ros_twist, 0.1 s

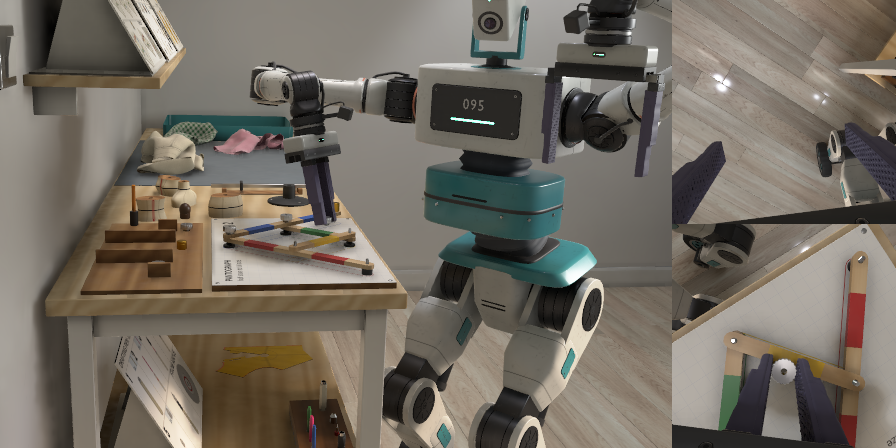R 378 -182 80, -2 25 -97, 99 14 1, 24. L 426 370 273, 0 0 -100, 0 -100 0, 128. Base. Camera 1542 821 452, -74 -62 -24, -65 76 3

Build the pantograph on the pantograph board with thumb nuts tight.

right_twist: {linear: {x: -0.199, y: 0.047, z: -0.006}, angular: {x: 0.01, y: -0.02, z: 1.16}}
right_gripper: {position: 0.000}
left_twist: {linear: {x: 0.000, y: 0.000, z: 0.000}, angular: {x: 0.00, y: 0.00, z: 0.00}}
left_gripper: {position: 0.128}
cmd_vel: {linear: {x: 0.000, y: 0.000}, angular: {z: 0.00}}
